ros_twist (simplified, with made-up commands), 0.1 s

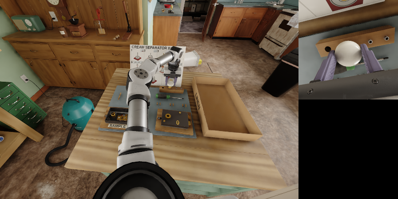R 855 -304 89, 1 0 -100, -29 -96 0, 49. Base. Camera 248 -17 612, 67 -14 -73, -21 -98 0

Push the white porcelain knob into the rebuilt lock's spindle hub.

twist: {linear: {x: 0.000, y: -0.001, z: 0.086}, angular: {x: 0.00, y: 0.00, z: 0.00}}
gripper: {position: 0.039}
cmd_vel: {linear: {x: 0.000, y: 0.000}, angular: {z: 0.00}}
